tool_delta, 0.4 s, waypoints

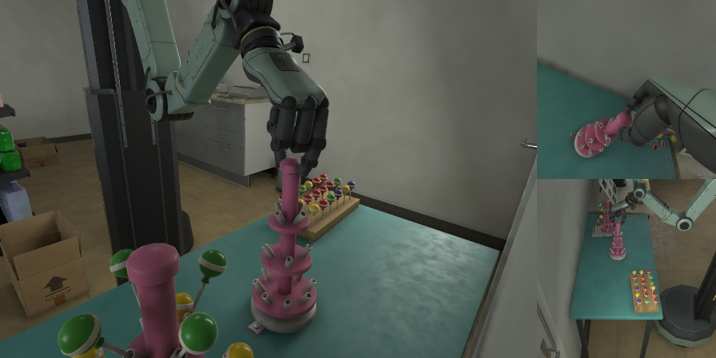R 44 137 450, 0 100 0, 53 0 -85, 17, tips 15 30 148, 21 78 150, 8 54 75, -14 52 67. Base. Camera 418, 1 35 94, 100 -3 0

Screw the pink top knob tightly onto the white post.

R498499501500499536485t516526493i503478493m500498501r500500500
